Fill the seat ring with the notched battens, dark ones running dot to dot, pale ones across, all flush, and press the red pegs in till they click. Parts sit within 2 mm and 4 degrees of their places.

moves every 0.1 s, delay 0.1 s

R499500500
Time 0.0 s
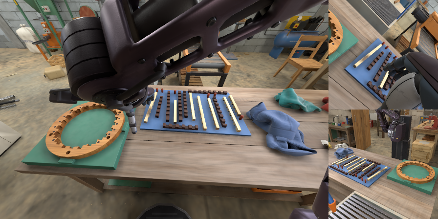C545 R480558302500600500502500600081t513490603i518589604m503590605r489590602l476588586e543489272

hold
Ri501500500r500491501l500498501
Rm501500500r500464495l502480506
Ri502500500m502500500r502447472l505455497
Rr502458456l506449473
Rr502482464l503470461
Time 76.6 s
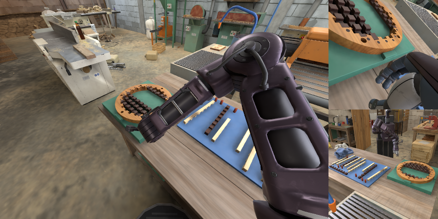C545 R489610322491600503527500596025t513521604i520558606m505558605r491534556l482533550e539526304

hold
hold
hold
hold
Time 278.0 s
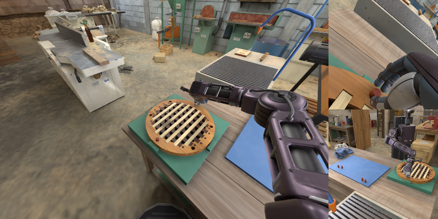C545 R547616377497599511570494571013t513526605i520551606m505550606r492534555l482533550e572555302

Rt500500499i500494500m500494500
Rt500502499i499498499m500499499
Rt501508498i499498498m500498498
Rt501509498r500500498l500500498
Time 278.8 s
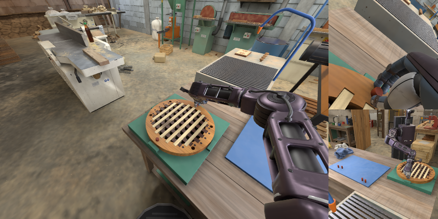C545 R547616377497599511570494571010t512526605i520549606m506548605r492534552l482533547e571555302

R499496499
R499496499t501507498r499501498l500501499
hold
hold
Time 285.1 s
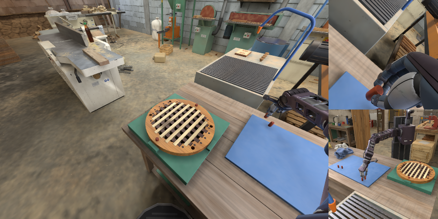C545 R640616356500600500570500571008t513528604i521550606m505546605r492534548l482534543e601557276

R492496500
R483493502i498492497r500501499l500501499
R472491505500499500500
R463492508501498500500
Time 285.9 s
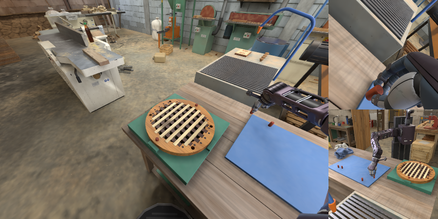C545 R615611361500600501567499574007t512528604i521550606m505546604r492535547l482535542e601553277

R442492512501497501500e489494515
R442492512501496501500i498491497m500498500r500501500e487493516
R443492512
R444493512500497500500
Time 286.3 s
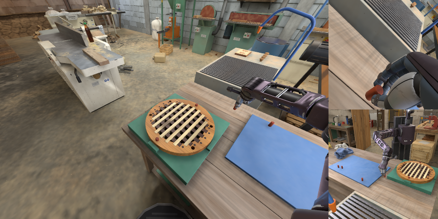C545 R593608367499600503564498577007t512528604i521550606m505546605r492536547l482535542e596550283

R443492513500496500500
R443492512501496501500
R443492512501497501500
R443493512501497501500e472495522
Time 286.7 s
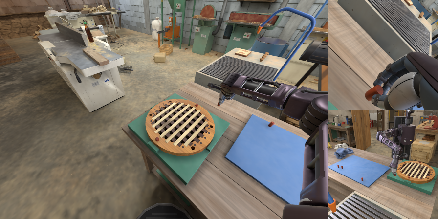C545 R571606372499600503560498580007t512528604i520550606m505546605r492536547l482535542e587549291

R443492512501496500500e469495523
R443493512501496500500e467494521
R443496512501497500500
R443500512501497501500
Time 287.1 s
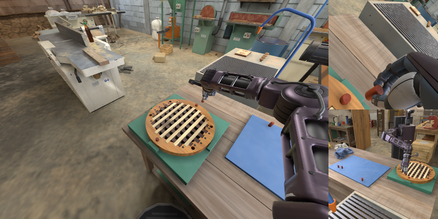C545 R549604377498600504556497583007t512528604i520550606m505546605r492536547l482535542e574547300

R443503512501497501500
R444505512502497500500
R444507511502497500500
R445507511501497500500e452508512
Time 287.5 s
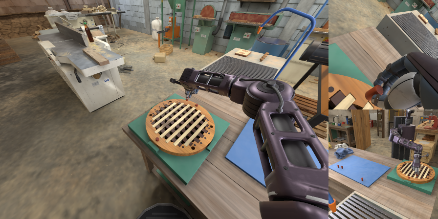C545 R527606382498600506553496585007t512528604i520550606m505546605r492536547l482535542e558550307

R451507510501497501500e455507509
R459506508501497500500
R470507506
R479507504501499500500
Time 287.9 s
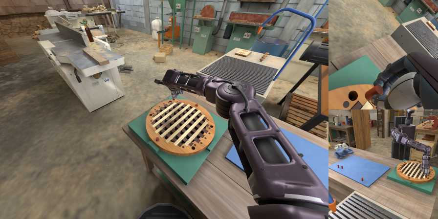C545 R511608386497600506550496587007t512528604i520550606m505546605r492536547l482535542e542553309

R489504502
hold
R499500499
hold
hold
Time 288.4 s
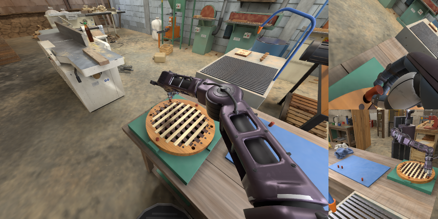C545 R508610387497600507550496587007t512528604i520550606m505546605r492536547l482535542e539555309

Rt503510497i498490497
hold
R500501499500500497500
R500502498499500495500
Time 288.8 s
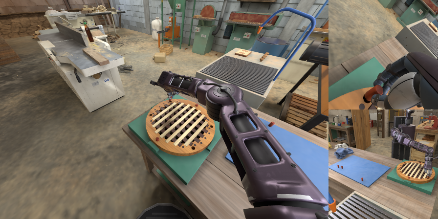C545 R508610387497600507550495587007t513528604i521550606m505546605r492536547l482535542e539555309

R499503498
R499502499500500498500
R499502499
R499503499
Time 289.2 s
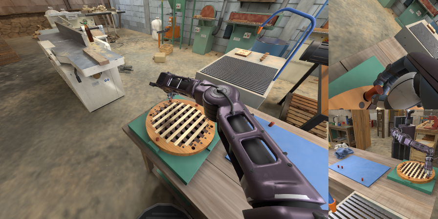C545 R509611386502600506549494587007t513528604i521550606m505546605r492536547l482535542e537556309

R499505499
R500506499
hold
R500501499
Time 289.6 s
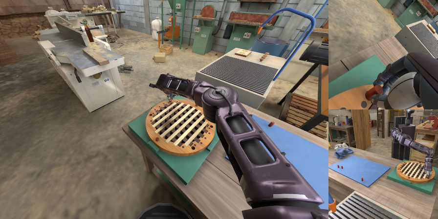C545 R509613386502600506549494587007t513528604i521550606m505546605r492536547l482535542e537557309

hold
hold
hold
R499500499
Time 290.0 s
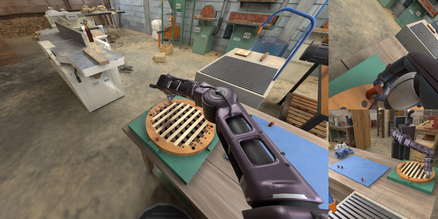C545 R509613387502600506549494587007t513528604i521550606m505546605r492536547l482535542e537557309

hold
R499501499
hold
hold
hold
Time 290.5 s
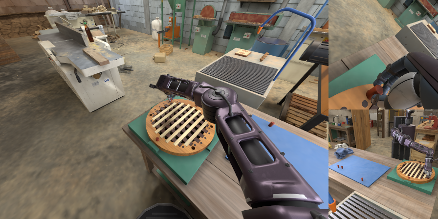C545 R509613387502600506549494587007t513528604i521550606m505546605r492536547l482535542e537557310

R499503499t502517494i497487495m500496498l500500501
R499505499t503521491i496485493m500494497
R500507499t503521491i496484493
R500508499t503522491i497483493m500492497
hold
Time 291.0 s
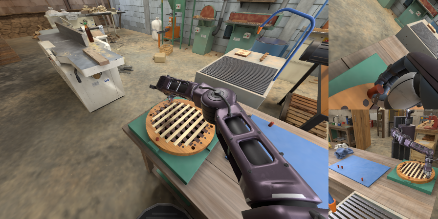C545 R509615387502600506549494587006t513530604i519551606m506545605r492536547l481535543e536558310

hold
R498502499
Ri496482492m499494497l500500499
hold
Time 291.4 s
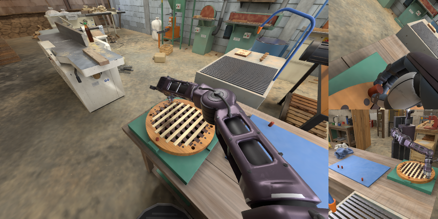C545 R509615387502600506550493587006t513529604i520551606m506544605r492536547l481535543e536559310

Rt501511497i499490497m499497499
Rt500501500i502499500m501500500l500500501
Rt500498500i501502500m501503500
Rt500496500i500504500m501505500
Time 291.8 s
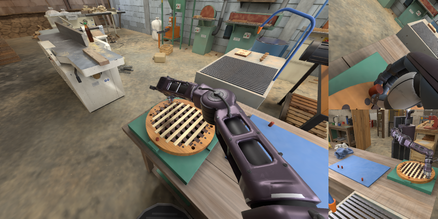C545 R509616386502600506550494587008t513528604i520552606m506545605r492536547l481535543e536559310

Rt500493500i500506499m501513500r500500501l500500501
Rt500492500m500513500r500500503l501498503
Rt500492500i500502499m499508500r500499504l501499503
Rt500493500m499501500r500497504l501498503
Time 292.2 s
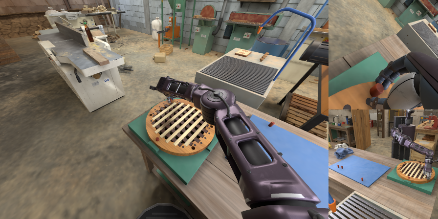C545 R508616386502600506549494587024t513521604i520558605m506558605r492536550l482534546e536559309

R500495499i500499500r500498504l501499503
R500488499r500499504
R500483501500501500500t500502500r500500502
R501485502t500505500r500500501l500500501
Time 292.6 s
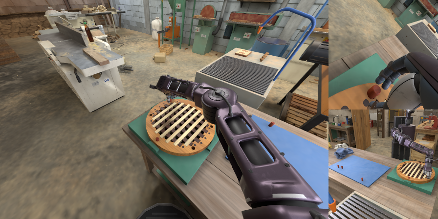C545 R509612387502600506550494586027t513517604i520557605m506557605r492534555l482533549e537557309

R501490505r500500501l500500501
R502495508l500500501
R501498508
R501501506
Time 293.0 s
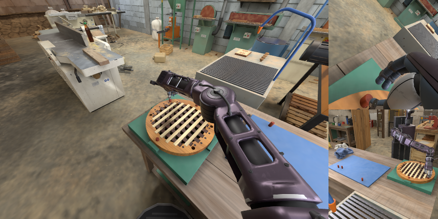C545 R510610389501600506550494586022t513522604i520557605m506557605r492534556l482533550e534557309

R501503503501500499500
R500504501
R499505500
R499506499
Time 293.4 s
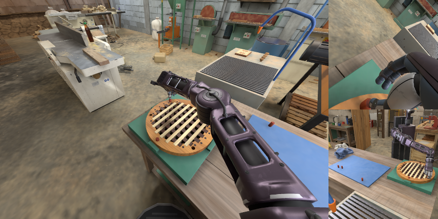C545 R510612391502600507550493586022t513522604i520557605m506557605r492534556l482533550e532558309

R499508499
R500511499t500500501
R500513499
R500516500
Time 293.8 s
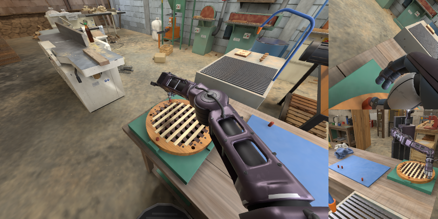C545 R510612391502600507550493586019t513525603i520557605m506557605r492534556l482533550e532560310

R500517500
Rt500496501
R501510501t500494502
R501504501
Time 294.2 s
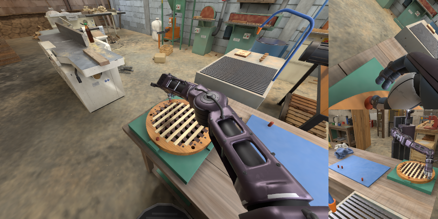C544 R510614391502600507550493586018t513526603i520557605m506557605r492534556l482533550e532560310

R500501501t500492502
R500501500t500492502
hold
Rt500494501
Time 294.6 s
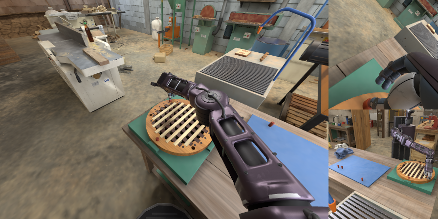C545 R510613391502600507550493586021t513523605i520557605m506557605r492534556l482533550e532560309

Rt500494501
R498502499
R498499499
R498497498
R497497496500501500500
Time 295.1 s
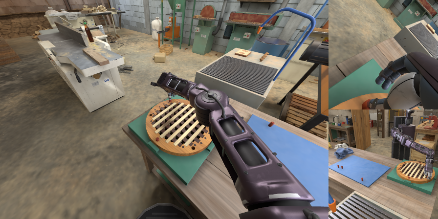C545 R510613390502600506550493586026t513519606i520557605m506557605r492534556l482533550e532559309

R497497493t500501499e504492501
R496499491t500504499e506494501
R496502491t500504499e506497501
R497506493
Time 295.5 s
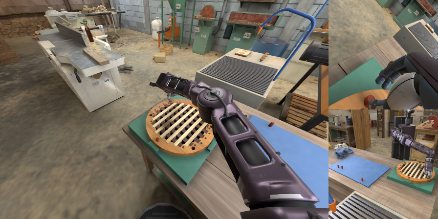C545 R508613388502600507551493586023t513521605i520557605m506557605r492534556l482533550e534557309

R498509496t500506499i500495500m499496500
R498509498t500506500
R498508499i500495500m500496500
Rt500499500i500495500m500496500
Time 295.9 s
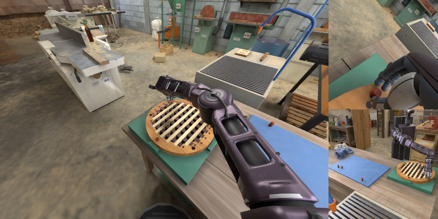C545 R508616387502600506551493586015t512525605i520552605m505553605r492534556l482533550e534559309

R500502499i500495500m500496500
Ri500495500m500496501
R500501499i499500500m500496500
Rm500495500
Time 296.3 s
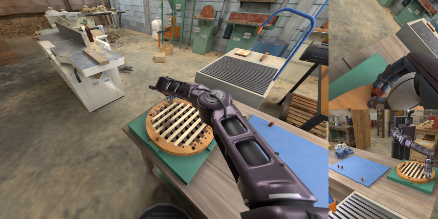C545 R508616387502600507551493586011t513524604i520548606m505548606r492534556l482533550e534559309

Rt500502500i499497499m500499499
R499500499t500506499i499494499m500498499r500500498l500501499
R499499499l500500498
R499498499t500506499m500497499r500500497
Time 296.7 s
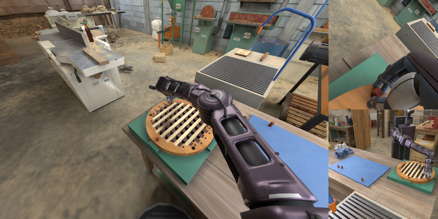C545 R508616387502600506551493586010t513525604i520548606m505548606r492534554l482533549e534559309

R499497499l500500498
hold
Rr500500498l501501498
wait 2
R499497499t500503499i500497499m500499499
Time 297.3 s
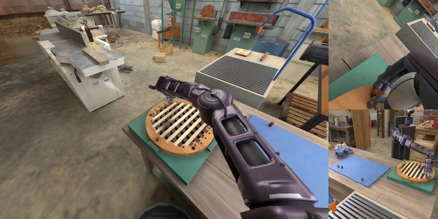C545 R508616387502600506551493586010t513525605i520548606m505547606r492534551l483534546e534559309

R500496498t500501500i500501500m500501500r500500501l500500501
R503491498t500498500i500502500m500502500
R508486497t500496500i500504500m500504500
R519486494500501500500t500492500i499512500m500511500r500500501l500499501
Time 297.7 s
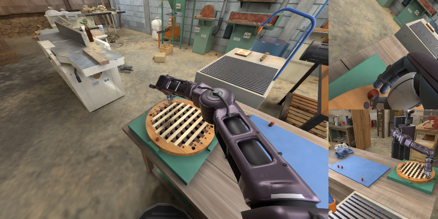C545 R509612387502600507551493586014t512523605i520550606m506550606r492534552l482534547e537557309

R532489490499502500500t500496500i500510500m500509500r500500502l500500501
R545492487499502500500t500499500i500506499l500500501e548486495
R552493484499502500500i500501499r500500502l500500501e552486492
R556493483499503500500l500500501e551487489
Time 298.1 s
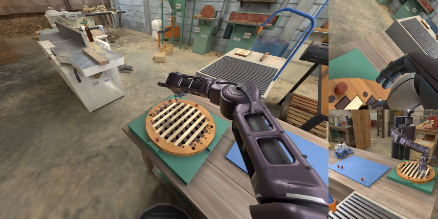C545 R525609382502600506553494585027t512519605i520559605m506559606r492533554l482533548e554552308

R555494483499503500500l500500501e549491485
R556495484499503500500r499500501l500500501e546493483
R555496484499503500500l500500502e544495480
R556499484499503500500l500500501e541495478
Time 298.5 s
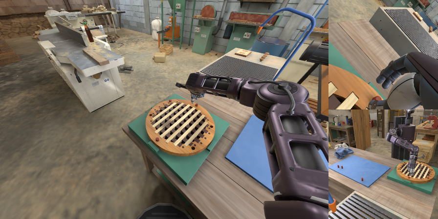C545 R547608376502600505556495582027t512519605i520559605m506559606r491533555l482533549e573549301

R556502484499503500500
R556503484499503500500
R556502484499503500500
R555503484499503500500
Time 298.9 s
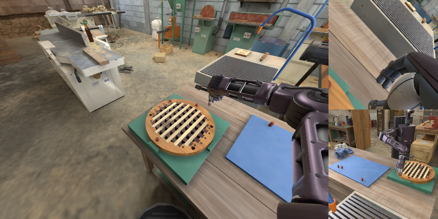C545 R569608370502600504560496580027t512519605i520559605m506559606r491533555l482533550e587549291

R555503484499503500500e528503474
R555503483499503500500e526502473
R555503483e523502475
R556503484499503500500e520504476
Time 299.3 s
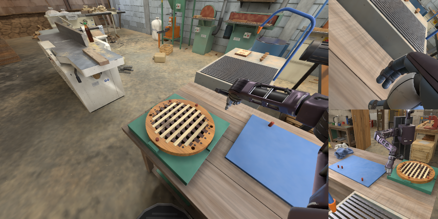C545 R591610364502600502562497578027t512519605i520559605m506559606r491533555l482533550e597550281

R556503484500503500500e518505477
R555503484500503500500e515504480
R555503484499503500500
R556503484499503500500
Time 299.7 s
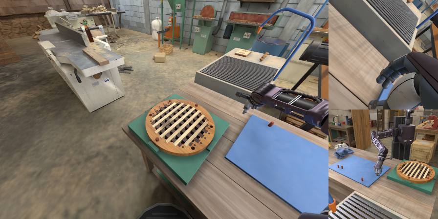C545 R613612358501600501566498575027t512519605i520559605m506559606r491533555l482533550e603552273

R555504484499503500500
R556503484500503500500
R554502484500503500500
R548503485
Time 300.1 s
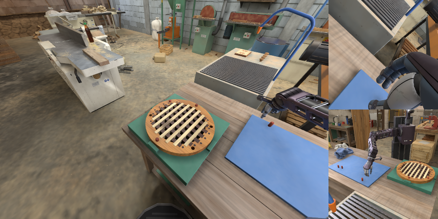C545 R635614352500600500568500573027t512519605i520559605m506559606r491533555l482533550e606554269

R539504488500502500500
R526507492
R516509495
R507508497
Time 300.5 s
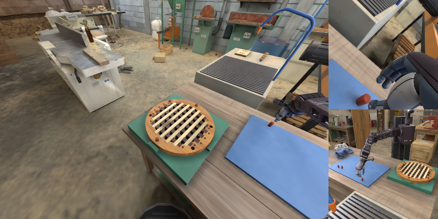C545 R647616348500600500570500572027t512519605i520559605m506559606r491533555l482533550e605558270

hold
hold
hold
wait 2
R498498500
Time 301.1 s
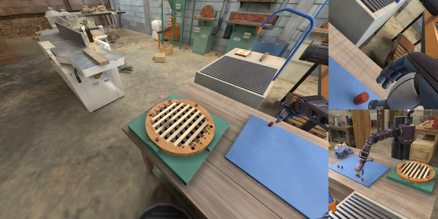C545 R648617348500600500570500572027t512519605i520559605m506559606r491533555l482533550e605558271

hold
hold
hold
R496506499499501500500
R493512499
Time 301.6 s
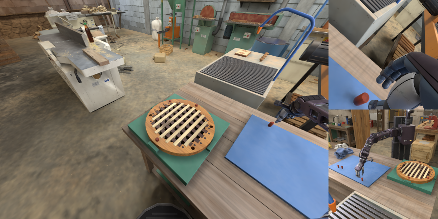C545 R648617348500600500570500572027t512519605i520559605m506559606r491533555l482533550e604558271

R493516499
R496514500500501500500
R498511500
R499507499t500506500i500495500m500494500e497500503
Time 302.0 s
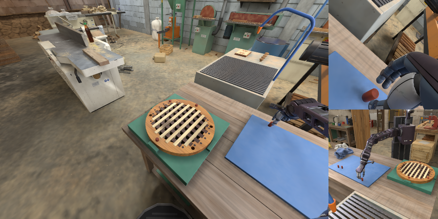C545 R646623348500600499571500571027t512519605i520559605m506559606r491533555l482533550e604561272

R499503499e498499501
R499501499t500506500i500495500m500494500
Rt500505500i500495500m500494500
Rt500505500i500495500m500494500
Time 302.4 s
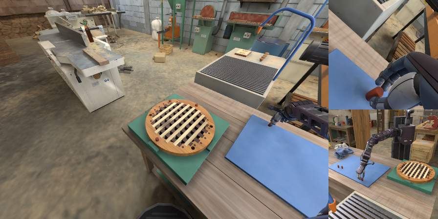C545 R646625348500600500571500570015t513526605i520554605m506552606r491533555l482533550e603560273

Rt500505500i500495500m500494500
Rt500503499i500499500m500498499
R499499499t501508497i500498499m499497498r500500499
Rt501513496i499496498m499496497r500500498l500500498
